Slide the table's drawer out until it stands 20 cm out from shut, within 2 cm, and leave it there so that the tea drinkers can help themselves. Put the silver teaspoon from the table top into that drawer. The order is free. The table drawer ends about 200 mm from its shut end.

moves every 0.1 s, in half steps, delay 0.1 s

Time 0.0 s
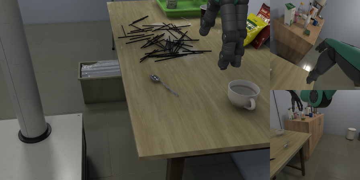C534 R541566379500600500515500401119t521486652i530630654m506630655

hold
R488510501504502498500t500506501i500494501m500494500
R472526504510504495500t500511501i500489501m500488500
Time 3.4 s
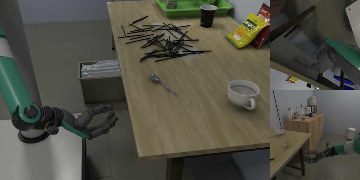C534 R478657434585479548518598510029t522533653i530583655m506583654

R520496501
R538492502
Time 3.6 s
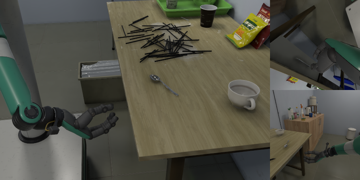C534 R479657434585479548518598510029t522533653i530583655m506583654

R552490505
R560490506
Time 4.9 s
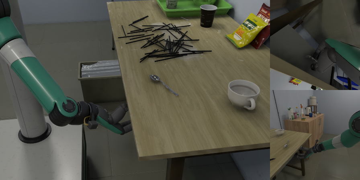C534 R505655437585479549518598510029t522533653i530583655m506583654

Ri500495500m500496500
Rt500505500i500495500m500496500
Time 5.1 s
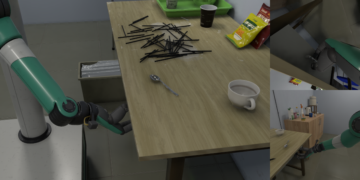C534 R505655437585479549518598510022t522537653i530579655m506580654

Rt500505500i500495500m500496500
Rt499505500i500495500m500496500
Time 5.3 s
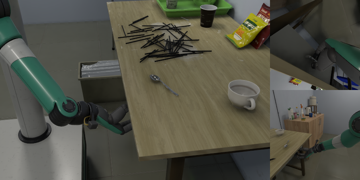C534 R505655437585479549518598510017t522540654i530577655m506578654

Rt499505500i500495500m500496500
Rt500505500i500495500m500496500
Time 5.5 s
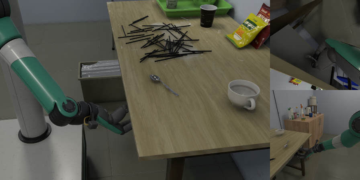C534 R505655437585479549518598510011t521543654i530573655m506575654

Rt500505500i500495500m500496500
Rt500501500i500498500m499500500
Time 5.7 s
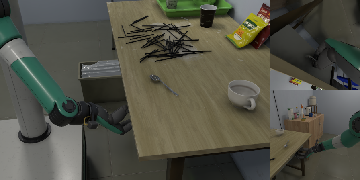C534 R505655437585479549518598510007t521545654i530571655m506574655

Rt501510497i500494498m500498499
Rt502519493i500489495m500495497
Rt503525490i499484493m501492496
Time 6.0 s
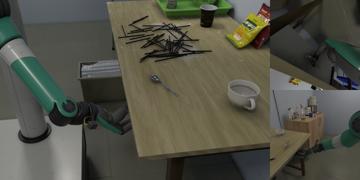C534 R505655437585479549518598510005t521546654i530570655m506574654

hold
R496500500m501491497
R486500497
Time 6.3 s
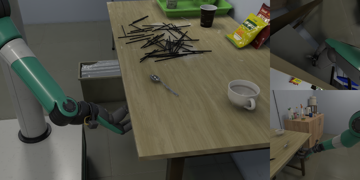C534 R505654437585479549518598510003t521548653i529569654m506573654

R472502496i500484494
R456502493
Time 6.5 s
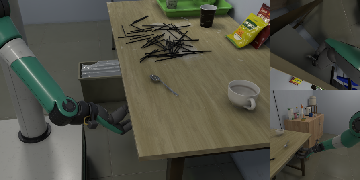C534 R505654437585479549518598510004t521548653i529570655m506574654

R444502492
R433502490
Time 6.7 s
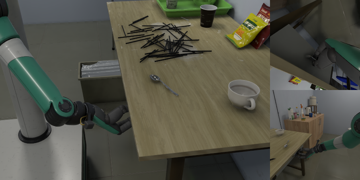C534 R501654436585479549518598510004t521548653i530570655m506574655

R423502489
R413500486
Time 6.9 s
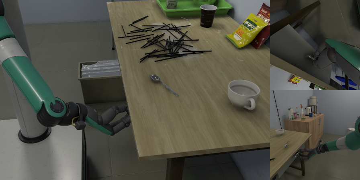C534 R495654436585479549518598510004t522548653i530570655m506574655

R409500486
R407500486
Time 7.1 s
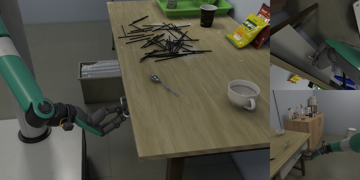C534 R486654434585480549518598510004t522548653i530570655m506574655

R409500486
R417500487
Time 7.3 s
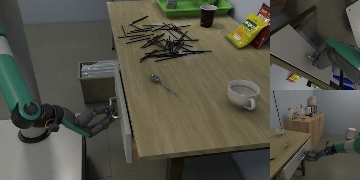C534 R476654433585480549518598510004t522548653i530570655m506574655

R427500489
R437500490
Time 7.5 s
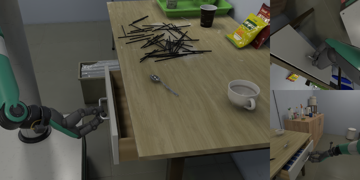C534 R468654431585480549518598510004t522548653i530570655m506574655

R446500491
R458500493
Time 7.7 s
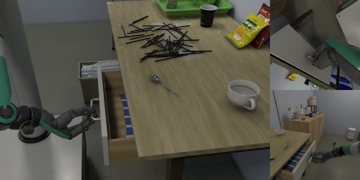C534 R461654430585479549518598510004t522548653i530570655m506574655

R468500494
R480500497
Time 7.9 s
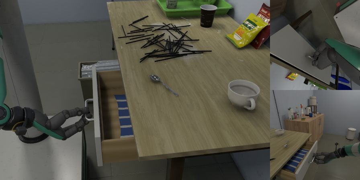C534 R457654430585479549518598510004t522548653i530570655m506574655

hold
hold
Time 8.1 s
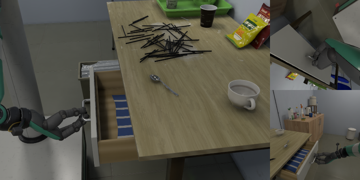C534 R455654430585479549518598510004t522548653i530570655m506574655

Rt501517494i499487495m500492497
Rt500506498i500496498m500497499
Rt500499500i500501500m500501500
Rt500499500i500501500m500501500
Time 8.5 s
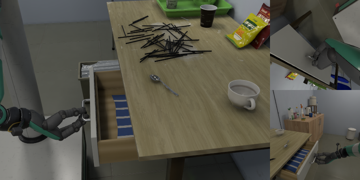C534 R455654429585479549518598510005t522547653i530571655m506574655

Rt500498500i500501500m500502500
Rt500498500i500501500m500502500
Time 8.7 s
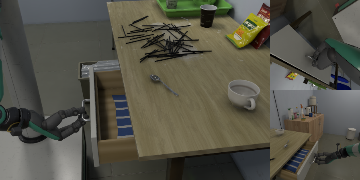C534 R455654429585479549518598510008t522546653i530573655m506575655

Rt500493500i500505500m500505500
Rt500488500i500513500m500510500
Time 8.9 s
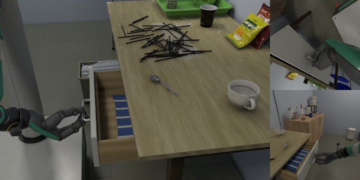C534 R454654429585479549518598510011t521544653i530574655m506577655

Rt500488500i500512499m500510500
Ri500507499m500505499
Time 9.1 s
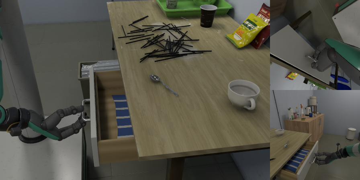C534 R454654429585479549518598510025t521537653i530582655m506583655

Rt500496500
Rm500499500
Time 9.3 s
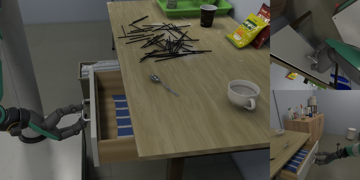C534 R454654429585479549518598510034t521532653i530586654m506586654

R498500500
R490500497
R478500497
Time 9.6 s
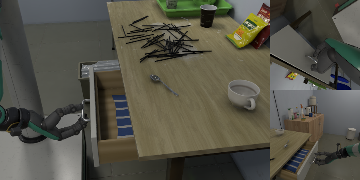C534 R454654429585479549518598510034t521531653i530586654m506586655

R466498494
R460496493
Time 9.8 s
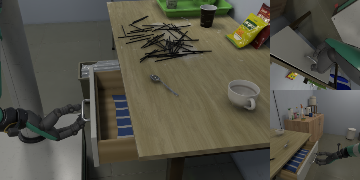C534 R452654429585479549518598510034t521531653i530586654m506585655

R460486495
R464472496
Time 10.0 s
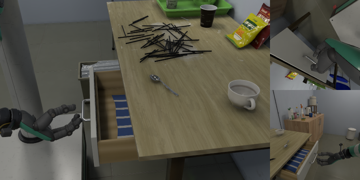C534 R447654428585479548518598510034t521531653i530586654m506585655

R476466498
R488468497
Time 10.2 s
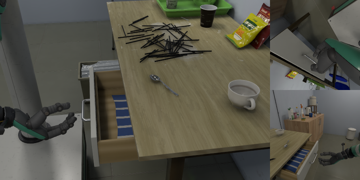C534 R443651428585479548518598510034t521531653i530586654m506585655

R496482500
R498494500
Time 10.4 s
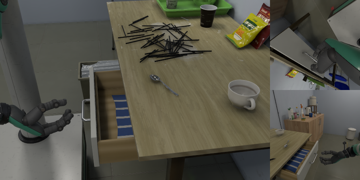C534 R442647427585480549518598510034t521531653i530586654m506585655

R500498500
R500500500500500500500
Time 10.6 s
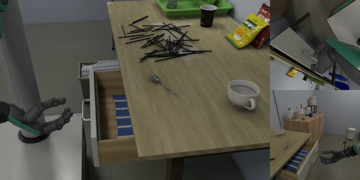C534 R442647427585479549518598510034t521531653i530586654m506585655

hold
Rt500495501i499506502m500495497
Rt500482503i497518503m500480483
Rt500469501i494534500m501471462
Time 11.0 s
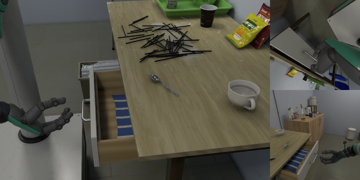C534 R442647427585479549518598510037t521528654i530590656m506582652

Rt501466498i493534497m502478450
Rt501474496i495521496m502490460
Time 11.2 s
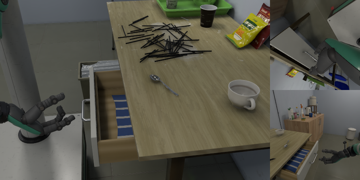C534 R442647427585479549518598510058t521507656i526613657m507559625

Rt500484497i497510497m501497482
Rm501499493
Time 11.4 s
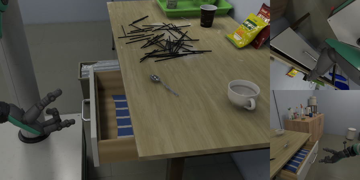C534 R442647427585479549518598510078t522491653i522625654m508554598

Rm500500496
Rm500501497
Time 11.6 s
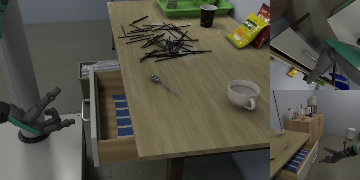C534 R442647427585479549518598510083t521486652i522626654m509554595

Ri500503499
hold
hold
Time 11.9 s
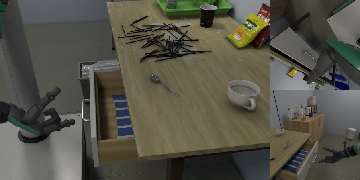C534 R442647427585479549518598510084t521486652i522627654m508554593

hold
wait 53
R497490490494492496500t500507502i500497501
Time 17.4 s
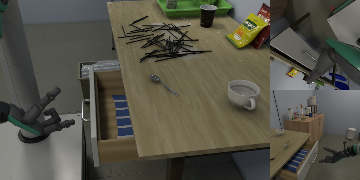C534 R442647427585479549518598510085t521486652i522629653m508554593

R493478482489484489500t500513502i500491502
R494466476483478487500t500515501i500488501
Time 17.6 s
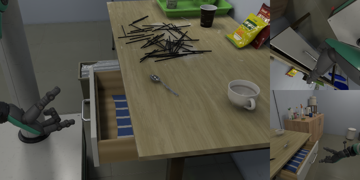C534 R441646427583479551519598509083t521487652i522628653m508554593

R496458476477472485500t500511500i500488500
R500448474469468480500t500509499
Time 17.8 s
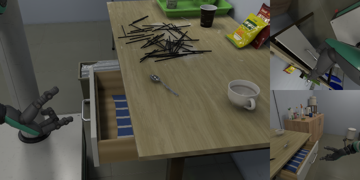C534 R440642425578479559523597505068t521498654i522619656m508554593

R507440476465466478500t500510499i500493499
R517438483463466476500t501511495i500489495
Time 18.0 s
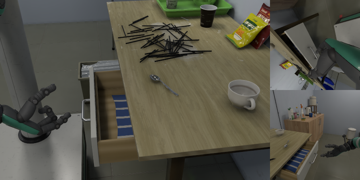C534 R440637422569481570530595496059t522504653i522612655m508554593

R525440490461468476500t501512488i500488491
R534444496461470476500t502511483i502488483
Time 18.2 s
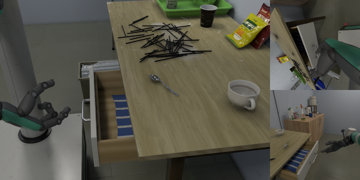C534 R441630421557486581540591488048t522512652i522606653m508554593

R544450499463468476500t502507486i503489485
R554458501463468476500t501509492i503490491
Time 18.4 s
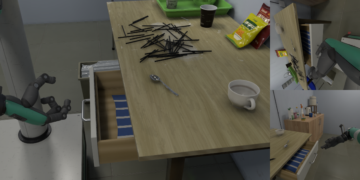C534 R444624420545495589550584479035t523520642i523596644m508554593

R562466504463468476500t500509497i502490498
R568474506465468476500t500511499i501495500
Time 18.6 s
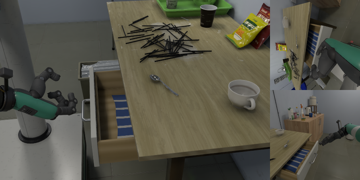C534 R450620421533505594560576475027t524524635i525590635m508554593

R574480509466468474500t500506499i500495500
R579484513466466474500i500497499
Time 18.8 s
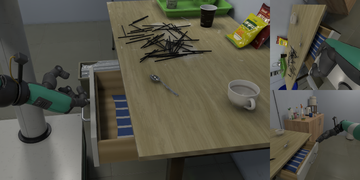C534 R457617422521516596570566474018t524531634i526584636m508554593

R585488515465466476500t500499500i500497500
R587492518465468476500t500501500
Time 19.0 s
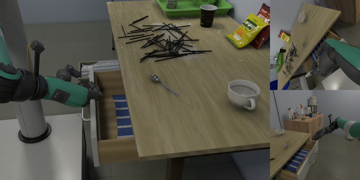C534 R465616423510527596580555476014t524534633i526582635m508554593

R589494520465468476500t500498500
R589496522463468476500t500502499i500496499m500500498
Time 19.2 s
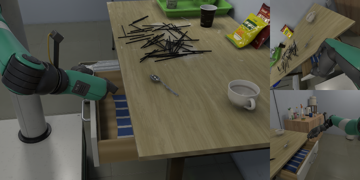C534 R474615425500539592587545481014t524534633i526581635m508554593

R589500524463470476500t500501500i500500499m500500499
R589502526464470474500t500502499i500498499
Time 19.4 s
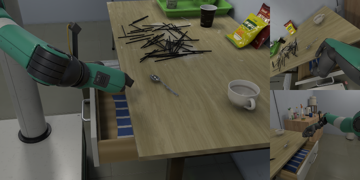C534 R483615427492552585593534488013t524534633i526580635m508554593

R589502526464468474500t500501500i500502500m500500501
R587504526463468476500
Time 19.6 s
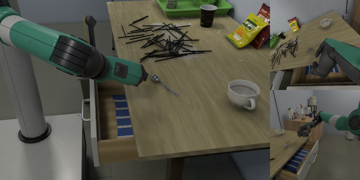C534 R493616430487564576597524496012t524535633i526580635m509554592

R583506525461468476500
R579508525461468476500
